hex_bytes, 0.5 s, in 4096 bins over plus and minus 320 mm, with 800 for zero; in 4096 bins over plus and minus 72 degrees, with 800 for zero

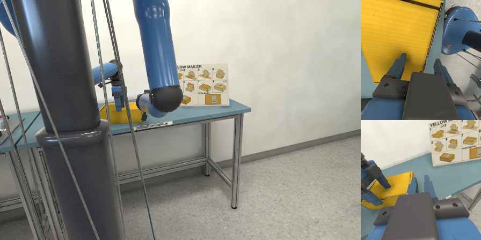R -174 294 1170, -3 15 99, 100 5 3, 20. L -350 358 1216, 0 100 -4, 5 -4 -100, 75. Base. Camera 1302, -1 34 94, 100 4 0

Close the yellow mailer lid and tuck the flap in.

800800800800800800C997F77FE7907F67FE80067B800800800
